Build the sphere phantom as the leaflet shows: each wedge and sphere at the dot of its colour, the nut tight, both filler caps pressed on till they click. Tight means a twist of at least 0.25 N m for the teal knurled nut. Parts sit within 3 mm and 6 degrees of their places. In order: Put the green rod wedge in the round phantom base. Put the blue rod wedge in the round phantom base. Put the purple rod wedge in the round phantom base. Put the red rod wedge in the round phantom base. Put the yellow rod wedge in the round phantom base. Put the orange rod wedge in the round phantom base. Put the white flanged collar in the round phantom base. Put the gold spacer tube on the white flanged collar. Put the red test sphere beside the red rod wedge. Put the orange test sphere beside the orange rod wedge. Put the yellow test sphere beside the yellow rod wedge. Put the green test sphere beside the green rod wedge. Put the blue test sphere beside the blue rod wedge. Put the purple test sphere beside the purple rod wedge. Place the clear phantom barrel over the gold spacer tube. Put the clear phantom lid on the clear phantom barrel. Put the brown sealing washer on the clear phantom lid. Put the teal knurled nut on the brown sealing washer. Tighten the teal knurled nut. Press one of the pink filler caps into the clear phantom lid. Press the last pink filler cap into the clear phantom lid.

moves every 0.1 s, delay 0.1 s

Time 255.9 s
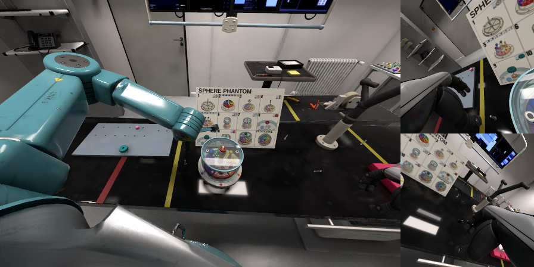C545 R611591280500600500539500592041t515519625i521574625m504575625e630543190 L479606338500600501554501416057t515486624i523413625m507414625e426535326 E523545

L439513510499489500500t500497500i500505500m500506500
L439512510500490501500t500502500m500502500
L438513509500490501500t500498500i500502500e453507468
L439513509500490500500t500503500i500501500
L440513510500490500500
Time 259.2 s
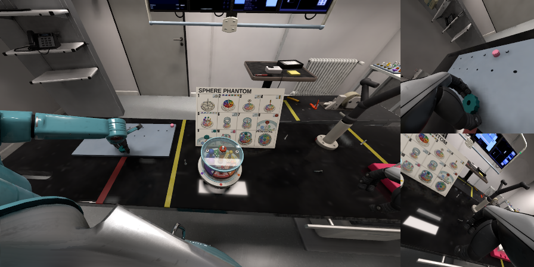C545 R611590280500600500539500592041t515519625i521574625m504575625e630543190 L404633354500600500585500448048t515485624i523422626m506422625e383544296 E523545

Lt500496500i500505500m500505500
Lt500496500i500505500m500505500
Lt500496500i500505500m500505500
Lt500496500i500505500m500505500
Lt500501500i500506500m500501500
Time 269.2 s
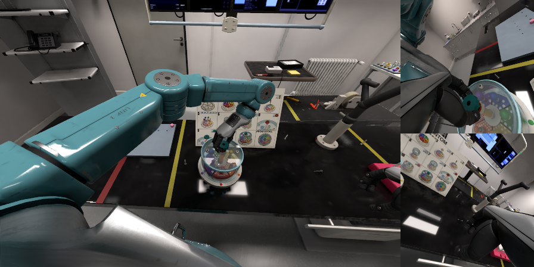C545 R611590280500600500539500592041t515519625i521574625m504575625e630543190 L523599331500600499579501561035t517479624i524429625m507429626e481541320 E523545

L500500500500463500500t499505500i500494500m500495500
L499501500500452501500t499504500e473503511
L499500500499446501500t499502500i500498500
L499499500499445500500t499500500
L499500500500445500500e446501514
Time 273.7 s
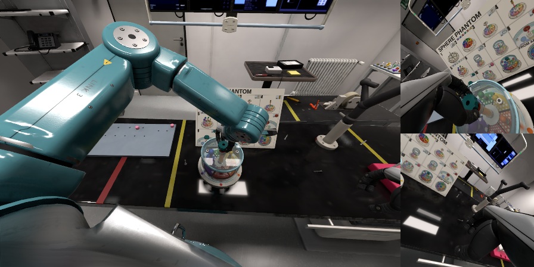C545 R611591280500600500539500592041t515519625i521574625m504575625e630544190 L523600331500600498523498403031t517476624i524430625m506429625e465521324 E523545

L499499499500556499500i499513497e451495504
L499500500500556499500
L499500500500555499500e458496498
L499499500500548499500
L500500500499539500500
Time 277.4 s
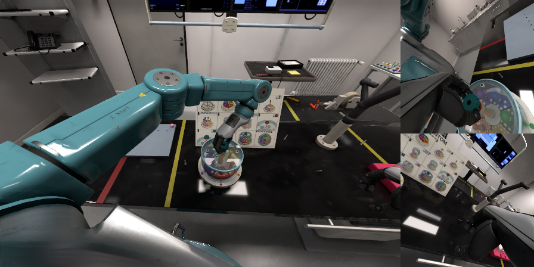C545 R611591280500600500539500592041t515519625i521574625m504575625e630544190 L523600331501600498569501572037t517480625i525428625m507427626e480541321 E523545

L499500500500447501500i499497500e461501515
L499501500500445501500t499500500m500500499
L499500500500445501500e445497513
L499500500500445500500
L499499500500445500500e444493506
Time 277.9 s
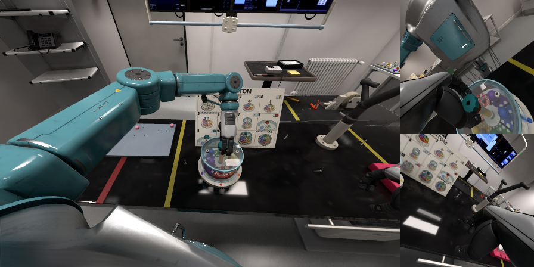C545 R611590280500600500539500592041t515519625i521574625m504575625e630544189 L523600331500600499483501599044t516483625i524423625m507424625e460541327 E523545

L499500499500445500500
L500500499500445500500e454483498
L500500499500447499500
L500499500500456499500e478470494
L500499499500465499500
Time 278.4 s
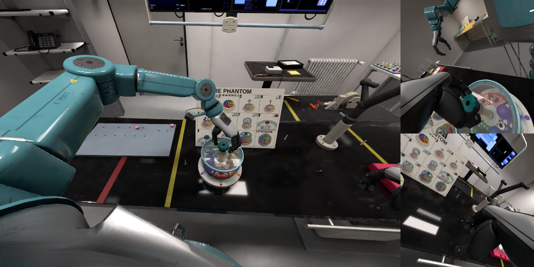C545 R611591280500600500539500592041t515519625i521574625m504575625e630544190 L523600331499600499408500540044t515483624i524423625m507424625e435534328 E523545

L501500499500470500500e504457492
L500500499500472500500
L500499500500474500500e515465491
L500499499499476500500e506486496
L499501499499477500500e496507502
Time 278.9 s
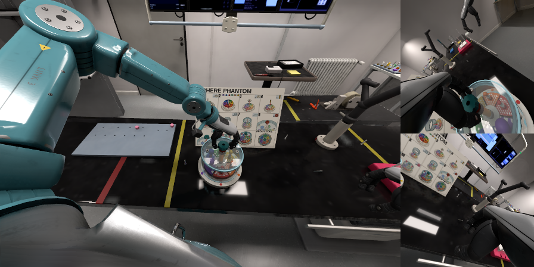C545 R611590280500600500539500592041t515519625i521574625m504575625e630544190 L523600331500600499401500486044t515483624i524423625m507424625e437514324 E523545

L500500500500477500500e491521506
L501500501500470501500e494528508
L501500501500457501500
L501500500500448500500
L502498500501446500500e540505503
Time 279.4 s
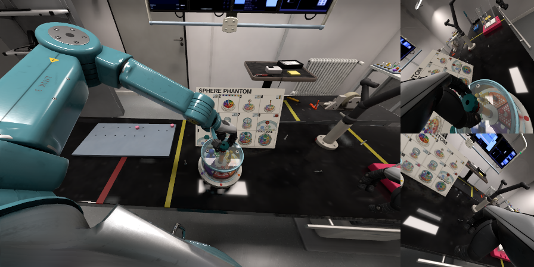C545 R611591280500600500539500592041t515519625i521574625m504575625e630544190 L523600331499600498422498437044t515483624i524423625m507424625e437523326 E523545

L501499500501445501500e549502500
L501500500500445501500e551503497
L501501500500445501500
L500501500500445502500e546506492
L500501500500445502500e545506489
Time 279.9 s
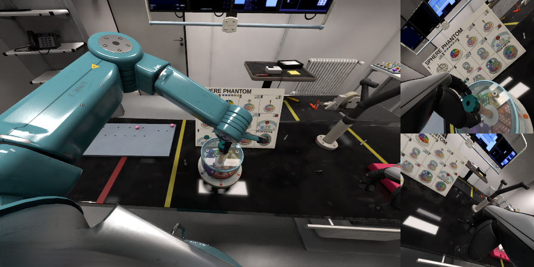C545 R611591280500600500539500592041t515519625i521574625m504575625e630544190 L523600331501600498500498400044t515483624i524423625m507424625e459526326 E523545

L500500499500445502500
L500500499500449501500e530510491
L500501500499455501500e524503491
L500500500500468501500
hold
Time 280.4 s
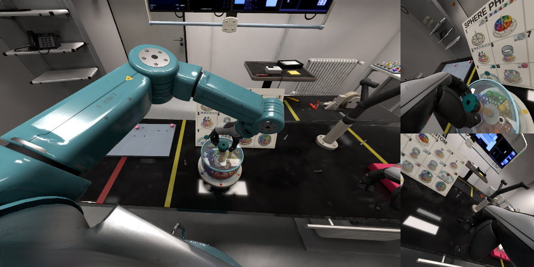C545 R611591280500600500539500592041t515519625i521574625m504575625e630544190 L523600331500600498586499449044t515483624i524423625m507424625e477530321 E523545

L500500500500497500500
hold
hold
L500500500500502500500t500497500i500503500m500502500
L500500500500503500500t500495500i500505500m500505500
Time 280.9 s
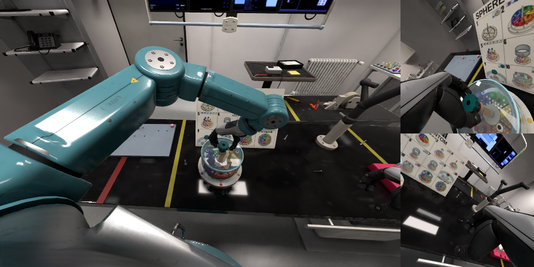C545 R611591280500600500539500592041t515519625i521574625m504575625e630544190 L523600331500600498592499460044t515483624i524423625m507424625e479531320 E523545

L500500500500506500500t500495500i500505500
L500500500500512500500t500495500i500505500m500505500
L501500500500524499500t500496500i500503500m500499500e492489502
L501500499500536499500t500496499i500503499m500502499
L500500499500547499500t500485496i499508498m499507498
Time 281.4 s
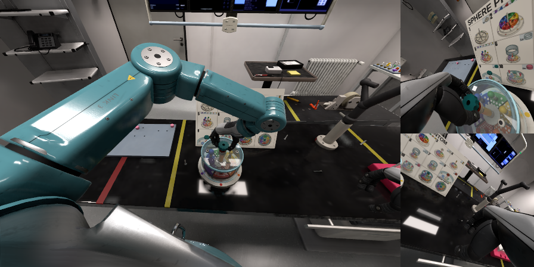C545 R611591280500600500539500592041t515519625i521574625m504575625e630544190 L523600331500600499582499443034t516478625i524428626m507428625e477528321 E523545

L500500499500553499500t501476493i499513497m499513496e469484508
L499500500500556499500t501474491i498514496m499514495
L499499499500557499500t501473491i498515496m500515495
L499499499500556499500e453492506
L499499500500556499500
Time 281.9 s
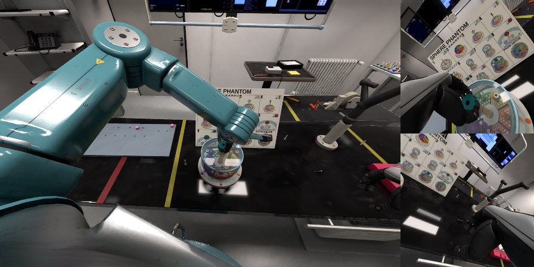C545 R611591280500600500539500592041t515519625i521574625m504575625e630544190 L523600331500600499502499400030t516475624i523430625m506429625e460522325 E523545

L500499500500557499500e451497501
L499499500500555499500
L499500500500547499500
L500500500499539500500e487488495
L500500499499535500500e502478493
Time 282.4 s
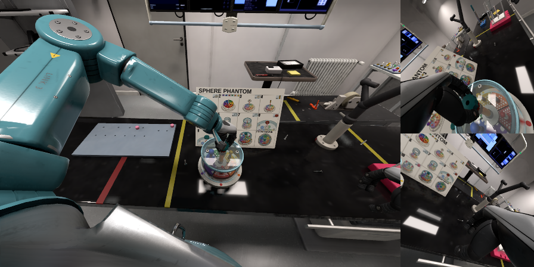C545 R611591280500600500539500592041t515519625i521574625m504575625e630544189 L523600330500600499418499442030t516475624i523430625m506429625e438519325 E523545

L500500500500530499500
L500499501500526499500e499500500
L501499501500523499500
L501499501500523499500e485537509
L501499500500523500500
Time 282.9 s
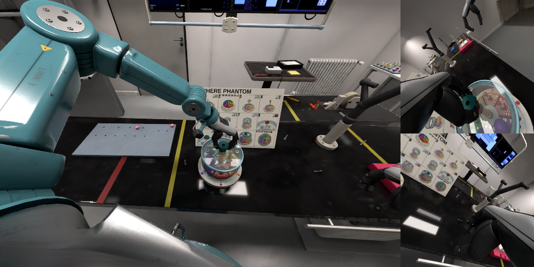C545 R611591280500600500539500592041t515519625i521574625m504575625e630544190 L523600331500600498400500491030t515475624i523431625m506429625e436517325 E523545

L500500500500528500500
L500500500500537499500
L500499500500544499500
L501500500500550499500e533523505
L501500500500554499500
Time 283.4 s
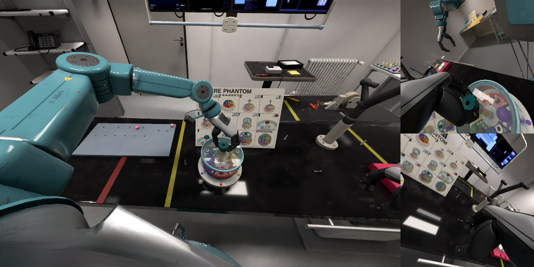C545 R611590280500600500539500592041t515519625i521574625m504575625e630544190 L523600331500600499412500547030t516476624i523431625m506429625e436535328 E523545

L501499500500557499500
L501499500500558500500e559508495
L501499500500558500500
L501499499500558500500
L501499499500557500500e551497483
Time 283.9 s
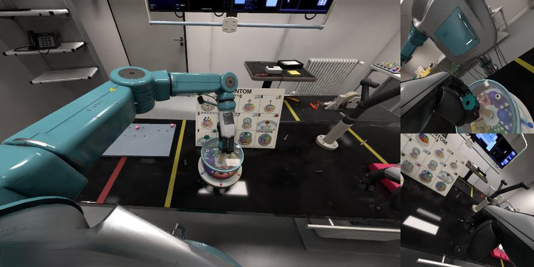C545 R611591280500600500539500592041t515519625i521574625m504575625e630544190 L522600331501600499492501600030t516476624i524431625m506429625e462542327 E523545

L501499499501556500500
L501499498501551500500
L501499498501542501500t499472491
L501499499501526501500
hold
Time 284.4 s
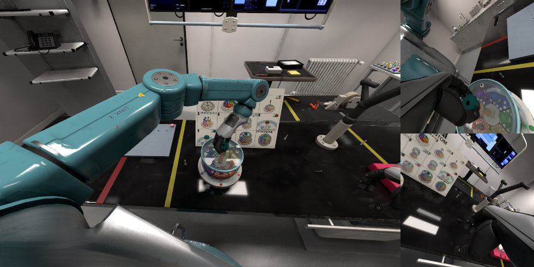C545 R611591280500600500539500592041t515519625i521574625m504575625e630544189 L523600331501600498574500567030t517476624i524431625m507430625e480541320 E523545

hold
hold
Lt499486497i499507499m500507498
Lt501500500i500501500m500501500
L501500498t500501500i500499500m500499500
L501500499500497501500t500501500i500498500m500498500
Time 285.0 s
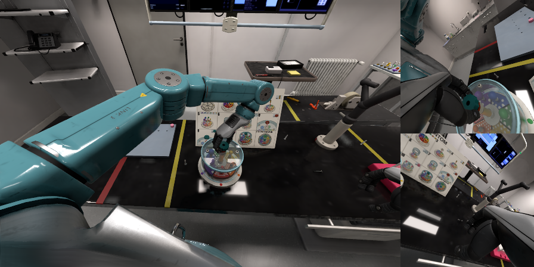C545 R611591280500600500539500592041t515519625i521574625m504575625e630544190 L523600331501600498580500560032t517477624i524430625m507429625e481540320 E523545

L500500499500488501500t499501500i500498500m500498500
L500500500501477501500t499502500i500498500m500497500e493500503
L499500500501463501500t498506500i500495500m500496500
L498500501500452501500i500495500
L498500500499447501500t499503500i500497500e461503515
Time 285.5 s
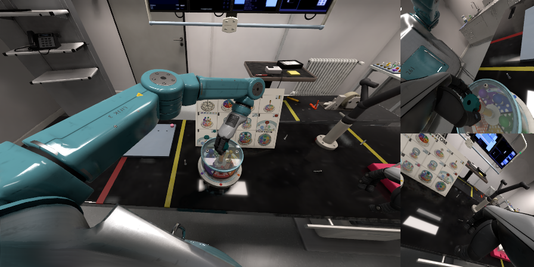C545 R611591280500600500539500592041t515519625i521574625m504575625e630544190 L523600331501600499557500582040t517481625i524426626m507425625e478541322 E523545

L499500500500445501500t499500500
L500500500500445501500i500501500e447497513
L499500500500445500500
L499500500500445500500e444493506
L499500500500445499500
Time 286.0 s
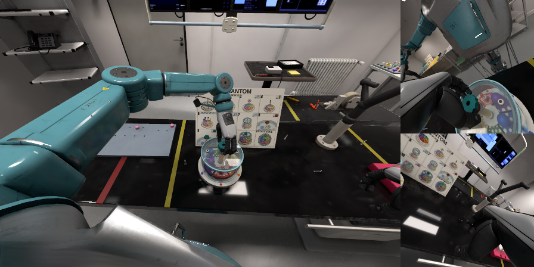C545 R611591280500600500539500592041t515519625i521574625m504575625e630544190 L523600331499600499455500589045t515483625i524424626m507424625e454541328 E523545

L500500500500445499500e453484498
L500499499500447500500
L500499499500456500500e479469494
L500499499500465499500
L501500499500470499500e504457492
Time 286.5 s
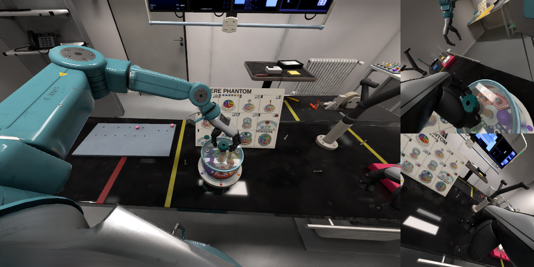C545 R611591280500600500539500592041t515519625i521574625m504575625e630544190 L523600331499600499402499520044t515483625i524424626m507424625e434531328 E523545

L500500499500472500500e514453490
L499499499500474500500e514465491
L500500499499476500500e504490497
L500500499499476500500e495511503
L500500501500476500500e491522506
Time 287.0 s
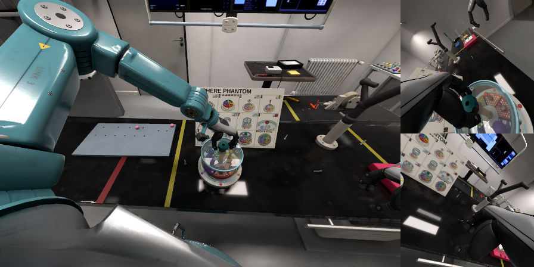C545 R611591280500600500539500592041t515519625i521574625m504575625e630544190 L523600331500600498404499473044t515483625i524424626m507424625e437514324 E523545

L501500501500468500500e497526507
L501500501500456501500
L502499500500448500500
L502499500501446500500
L501500500501445501500e550503500
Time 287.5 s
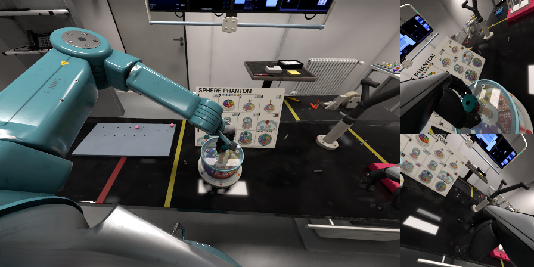C545 R611590280500600500539500592041t515519625i521574625m504575625e630544190 L523600331501600498446499416044t515483625i524424626m507424625e440524327 E523545

L501500501500445501500
L501500500500445501500e551503493
L500501500500445502500e546503491
L500500500500445502500
L500501499499445501500e535513491
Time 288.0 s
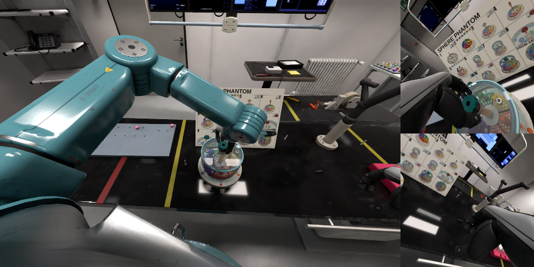C545 R611591280500600500539500592041t515519625i521574625m504575625e630544190 L523600331501600499540499408044t515483625i524424626m507424625e465527325 E523545

L500501499499449501500
L500500500500456501500e526502490
L500500499500471501500e518494492
L500499500500487500500
L500500500500497500500
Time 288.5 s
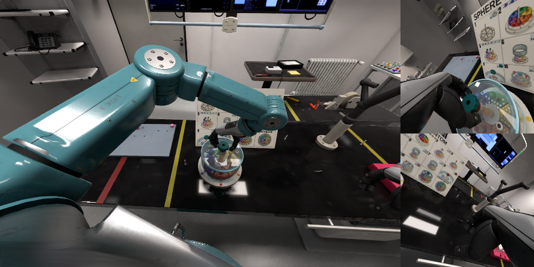C545 R611591280500600500539500592041t515519625i521574625m504575625e630544190 L523600331500600498592499460044t515483625i524424626m507424625e478530320 E523545

hold
hold
L500500500500502500500t500496500i500504500m500504500
L500500500500503500500t500494500i500506500m500505500
L500500500500506500500m500505500
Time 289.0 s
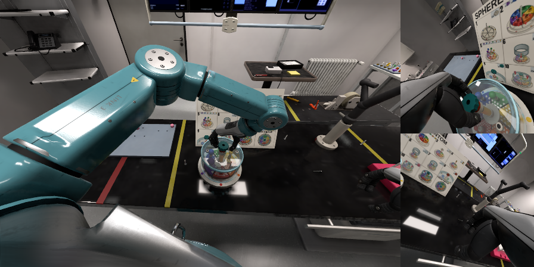C545 R611591280500600500539500592041t515519625i521574625m504575625e630544190 L523600331500600498591499459041t515482625i524426626m507425625e479530320 E523545

L500500500500512500500t500495500i500501500m500501500
L500500500500524500500t500495500m500499500
L501500500500536499500t500495499i499504499m500503499e484484504
L500500499500547499500t500486496i499510498m499509497
L499500499500553499500t501476492i498515496m499515495
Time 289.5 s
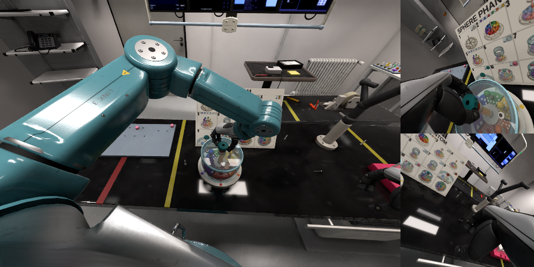C545 R611591280500600500539500592041t515519625i521574625m504575625e630544190 L523600331500600499567499426033t516476625i524428625m507427625e475526321 E523545

L499500499500556499500t501473491i498515496m499515495
L499499499500557499500i498515496m500515495e457486507
L499499499500557499500t500473491
L499499500500557499500
L499499500500556499500e450499502
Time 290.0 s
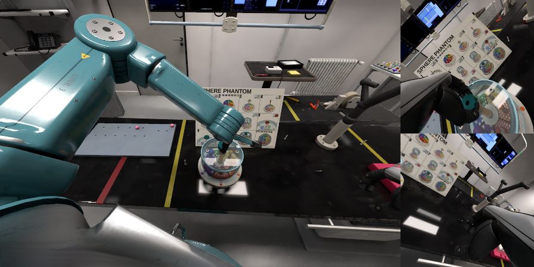C545 R611591280500600500539500592041t515519625i521574625m504575625e630544190 L523600331500600499472499404030t516475624i524430625m506429625e455519325 E523545

L499499500500555499500
L499500500500550499500e470492496
L499500500499544499500
L499500500499538500500e504476492
L500499501500530499500e507482494
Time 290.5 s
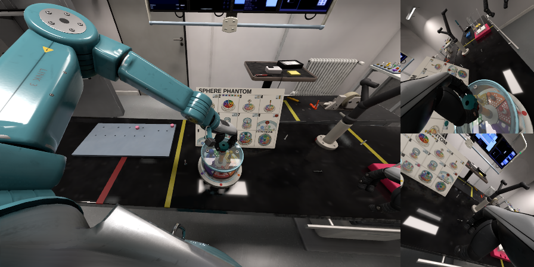C545 R611591280500600500539500592041t515519625i521574625m504575625e630544189 L523601330499600498407499463030t515475624i524430625m506428625e438516324 E523545

L501499502500524499500e497504501
L501499501500521499500
L501499501500521499500
L501499501500521500500
L500499501500528500500
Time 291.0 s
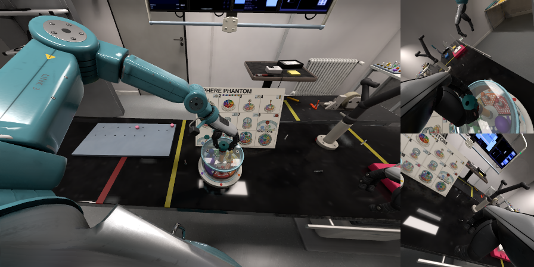C545 R611590280500600500539500592041t515519625i521574625m504575625e630544189 L523600330500600499400500505030t515476624i524431625m506429625e435520325 E523545

L500499501500537499500
L501499501500544499500
L501499501500550499500e533525505
L501499501500554499500
L502499500500557499500e553511499
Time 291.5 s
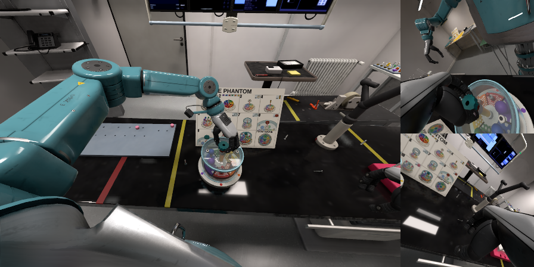C545 R611590280500600500539500592041t515519625i521574625m504575625e630544190 L522600331500600499430501571030t515475624i524431625m506429625e440538329 E523545

L502499500500558500500
L502499500500558500500
L502499499500557500500e558501486
L502499499500557500500
L502499499501556501500
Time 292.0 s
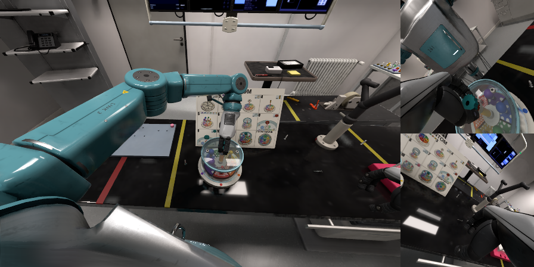C545 R611591280500600500539500592041t515519625i521574625m504575625e630544190 L522601331501600499524501597030t516476624i524431625m506429625e468542325 E523545

L502499498501550501500e531495486
L502498498500541501500
L501498498500524501500
hold
hold
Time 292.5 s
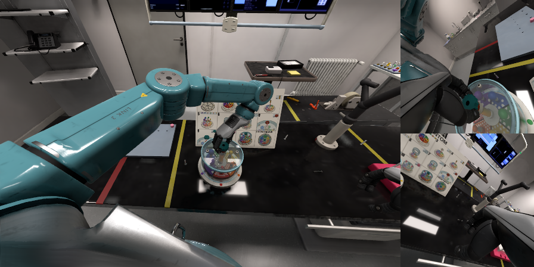C545 R611591280500600500539500592041t515519625i521574625m504575625e630544189 L523601332501600498580500560030t517476624i524431625m506430625e481540320 E523545

Lt499474492i499513497m499513496
L501499498t499487497i499506499m500506498
Lt500501500i499500500m501500500
Li499499500m500499500
L501500498500498500500t500501500i500498500m500498500
L500500499500488501500t499501500i500498500m500498500
L500500500500477501500t499502500i500497500m500497500
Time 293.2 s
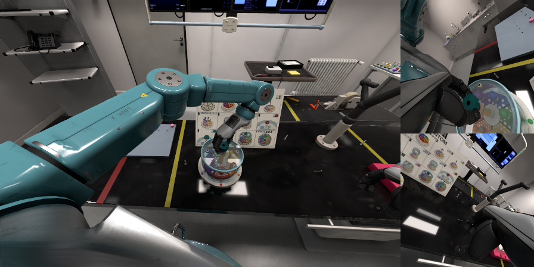C545 R611591280500600500539500592041t515519625i521574625m504575625e630544190 L523601331501600498579500561035t518478625i524429626m507428625e482540320 E523545

L499500500501463501500t498505500i500495500m500496500e483503508
L499500500501452501500m500497500
L498500500500446501500t499503500i500498500e461501516
L499500500499445500500
L499500500499445500500t499500500e447498514
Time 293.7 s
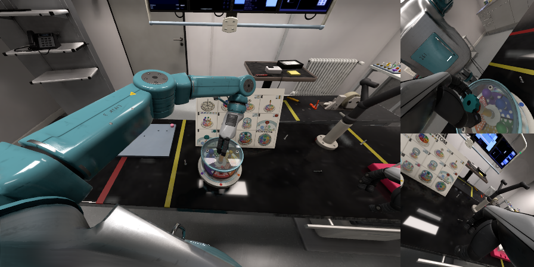C545 R611591280500600500539500592041t515519625i521574625m504575625e630544190 L523600331500600499523501597045t516483625i524423626m507424626e471542325 E523545

L499500500499445501500
L499500500500445501500e443492505
L499500500500445500500
L499500500500445500500e453483498
L500500499500447500500
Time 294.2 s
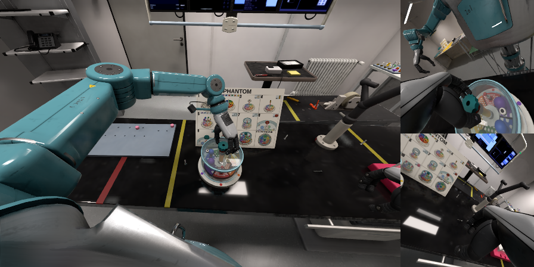C545 R611591280500600500539500592041t515519625i521574625m504575625e630544190 L523601331499600499431500572045t515483625i524423626m507423626e443539329 E523545

L501499499500456499500e478470494
L501499499500465499500
L500500500500470500500e505460493
L500500500500472500500
L499499499500475500500e517461490
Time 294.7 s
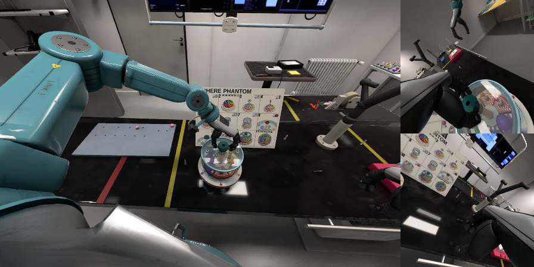C545 R611591280500600500539500592041t515519625i521574625m504575625e630544190 L523601331500600499400500505045t515483625i524423626m507423626e435523326 E523545

L499499498499477500500e508482494
L500500499499478500500e497505501
L501500501500478500500e491520506
L501500501500474500500e491528508
L501500501500462501500
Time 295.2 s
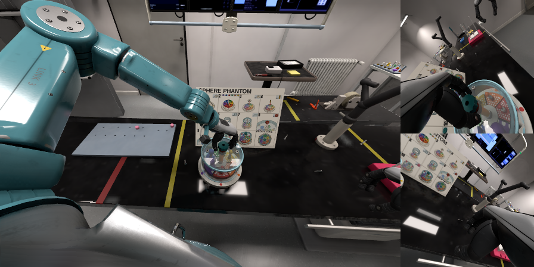C545 R611590280500600500539500592041t515519625i521574625m504575625e630544190 L523600330500600498405499468045t515483625i524423626m507423626e437517325 E523545

L501500501501451501500
L502499500501446500500
L501499500501445500500e545504501
L500500500500445501500
L500500500500445501500e552504494
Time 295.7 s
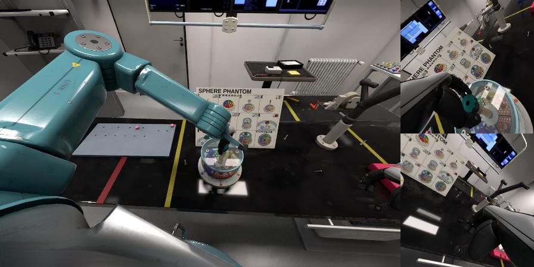C545 R611591280500600500539500592041t515519625i521574625m504575625e630544190 L523601331501600498465499406045t515483625i524423626m507423626e448525327 E523545

L501501499500445501500
L501501500500445502500e544506490
L500501499499445502500
L500500500500447502500e532511490
L500500499500454501500e525508491
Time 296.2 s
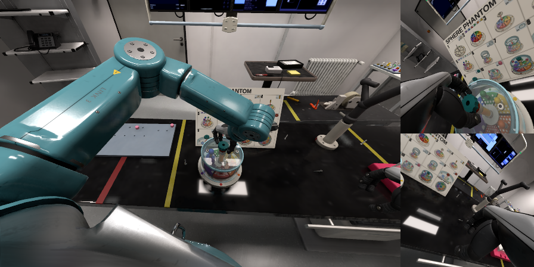C545 R611590280500600500539500592041t515519625i521574625m504575625e630544190 L523600331501600499559498419045t515483625i524423626m507423626e471528324 E523545

L500500500500464501500e519499492
L499500500500480501500
hold
L500500500
hold
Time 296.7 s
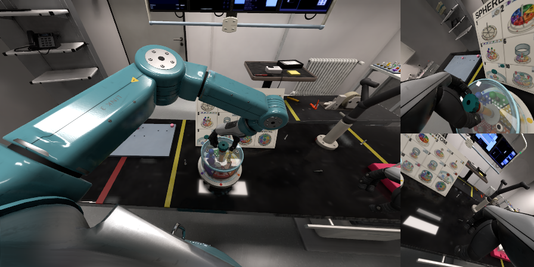C545 R611590280500600500539500592041t515519625i521574625m504575625e630544190 L523600331500600499592500460045t515483625i524423626m507423626e479530320 E523545

Lt500498500i500502500m500502500
L500500500500501499500t500494500i500506500m500505500
L500500500500503499500m500505500
L500500500500506500500t500495500i500506500m500506500
L500500500500509500500t500495500i500501500m500501500
L501500500500519500500t500498499i500502499m500502499
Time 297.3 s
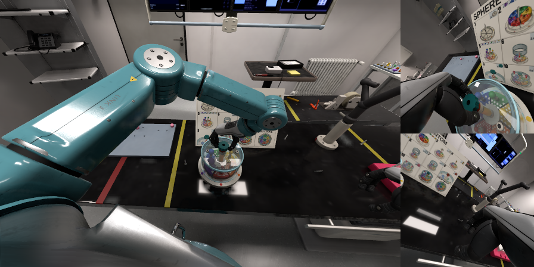C545 R611590280500600500539500592041t515519625i521574625m504575625e630544190 L523600331500600499590499456035t515478625i524428626m507428626e479530320 E523545

L501500500500532500500t501487497i499507498m499506498
L500500500500544499500t501477493i498513497m499512496e479485506
L500499499500552499500t502472491i498515496m499515495
L500499499500556499500m500514495e464483508
L500499499500556499500t501473491i498515496m500514495
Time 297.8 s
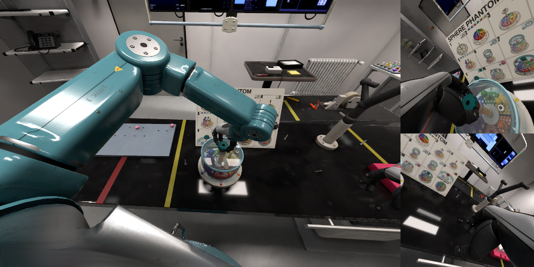C545 R611590280500600500539500592041t515519625i521574625m504575625e630544190 L523601331500600499547499412031t516476624i524430625m506429625e470524323 E523545

L500499499500556499500e454490507
L500499499500557499500
L500499499500557499500e450496502
L499499500500556499500
L499499500500550500500
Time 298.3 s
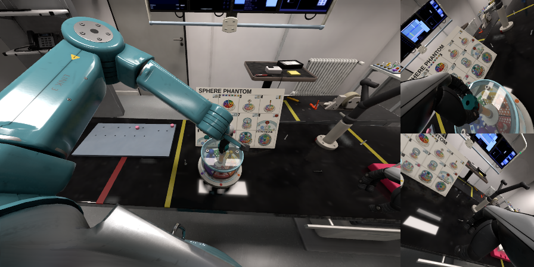C545 R611591280500600500539500592041t515519625i521574625m504575625e630544189 L523601331500600499449499414031t515475624i523430625m506429625e446520326 E523545

L500500499499542500500e484488495
L500500499499537500500e499478493
L500500499499532499500
L500499500500526499500e504490497
L501499500500522499500e493514504
